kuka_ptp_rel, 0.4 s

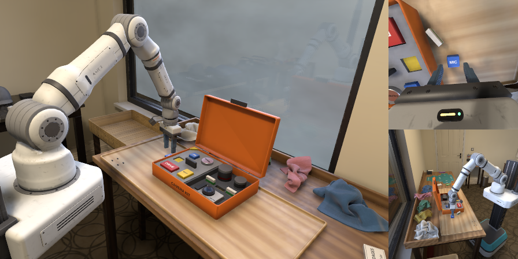R joints 10 52 96 0 33 21, 617 -100 65, -1 0 -100, 52 86 0, 50. Torso joints 573. Camera -399 -601 645, 86 33 -39, 37 -93 5

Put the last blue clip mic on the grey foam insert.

PTP_REL {A1 -0.03, A2 1.07, A3 -0.40, A4 0.00, A5 -0.65, A6 0.03}
